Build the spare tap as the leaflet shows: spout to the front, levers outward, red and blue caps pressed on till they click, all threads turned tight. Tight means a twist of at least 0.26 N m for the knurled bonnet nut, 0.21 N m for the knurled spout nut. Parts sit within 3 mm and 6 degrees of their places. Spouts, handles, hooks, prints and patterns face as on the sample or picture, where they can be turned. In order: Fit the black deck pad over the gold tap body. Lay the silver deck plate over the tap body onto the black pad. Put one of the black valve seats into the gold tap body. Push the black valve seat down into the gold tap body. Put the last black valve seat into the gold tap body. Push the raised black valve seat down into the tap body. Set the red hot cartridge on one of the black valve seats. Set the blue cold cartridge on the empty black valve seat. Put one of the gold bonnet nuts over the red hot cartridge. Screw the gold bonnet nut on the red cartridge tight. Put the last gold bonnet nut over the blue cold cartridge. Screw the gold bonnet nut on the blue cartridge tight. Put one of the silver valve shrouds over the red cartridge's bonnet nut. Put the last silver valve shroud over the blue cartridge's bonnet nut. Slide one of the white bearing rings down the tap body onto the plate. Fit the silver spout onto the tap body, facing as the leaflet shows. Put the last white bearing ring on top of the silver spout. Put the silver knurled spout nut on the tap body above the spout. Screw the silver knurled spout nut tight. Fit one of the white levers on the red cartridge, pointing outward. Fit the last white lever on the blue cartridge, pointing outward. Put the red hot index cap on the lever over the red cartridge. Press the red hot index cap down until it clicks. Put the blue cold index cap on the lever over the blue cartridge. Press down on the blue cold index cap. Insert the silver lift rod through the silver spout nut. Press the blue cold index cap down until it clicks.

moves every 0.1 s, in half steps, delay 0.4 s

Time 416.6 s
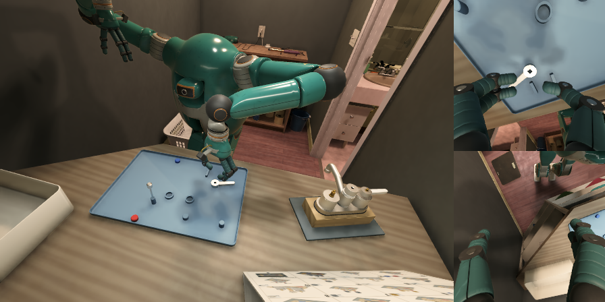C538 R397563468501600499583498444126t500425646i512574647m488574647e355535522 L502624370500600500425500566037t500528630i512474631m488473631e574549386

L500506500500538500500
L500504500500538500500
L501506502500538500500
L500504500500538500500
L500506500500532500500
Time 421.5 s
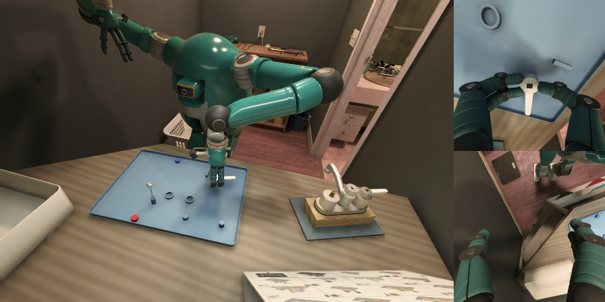C538 R397563468501600499583498444126t500425646i512574647m488574647e356535522 L502631370501600500487500599020t500520629i512483631m488484631e573551384

L536480486500462500500
L537482488500462500500
L537482488502462499500
L537482488502462499500
L536482486500462500500t500489496
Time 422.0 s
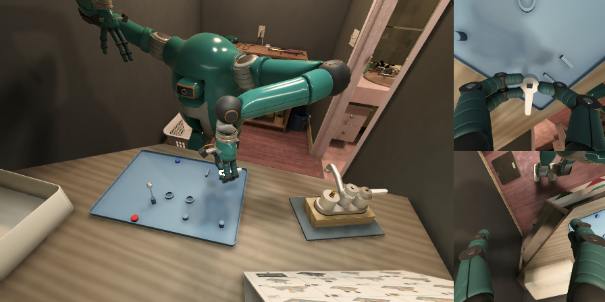C538 R397563468501600499583498444126t500425646i512574647m488574647e356535522 L509623368500600500454499589020t500520629i512483631m488484631e578547389

L536482486500462500500
L537482488502462499500
L539482487502462499500
L537482488500462500500
L536482486500462500500
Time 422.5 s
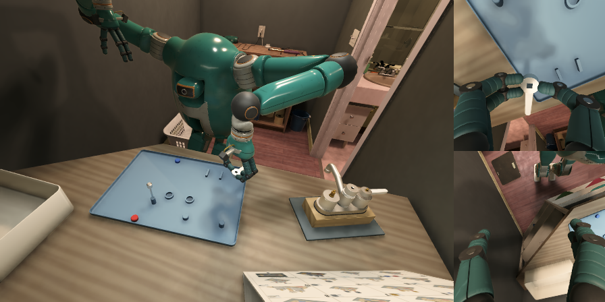C538 R397563468501600499583498444126t500425646i512574647m488574647e356535522 L519618364500600501425499566020t500520629i512483631m488484631e585544396

L536482486500462500500
L537482488502462499500
L537482488502462499500
L537482488502462499500e512500519
L536482486500462500500
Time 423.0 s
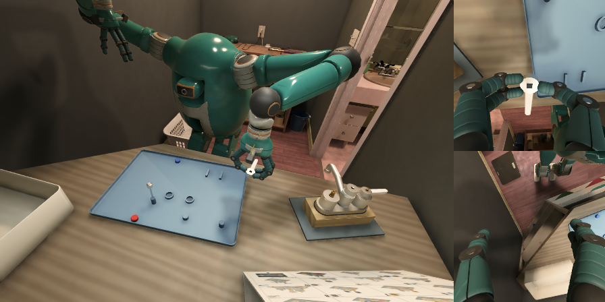C538 R397563468501600499583498444126t500425646i512574647m488574647e356535522 L529613361500600502406499535020t500520629i512483631m488484631e589541402

L536482486500462500500
L537480488502462499500
L537482488502462499500
L537482488502464499500
L537482488502462499500
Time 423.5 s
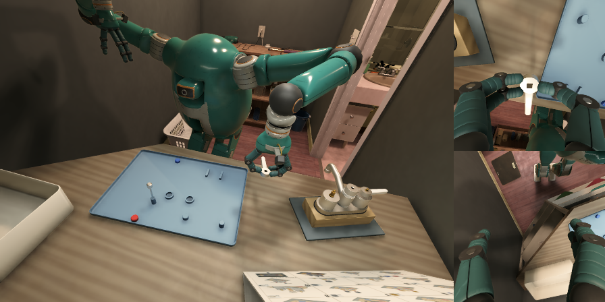C538 R397563468501600499583498444126t500425646i512574647m488574647e355536522 L539608357499600502400499500020t500520629i512483631m488484631e592540408

L536482486502462499500
L536482486501462497500
L537482488499462498500
L537482488500462500500i500512494m500511494
L537482488502462499500
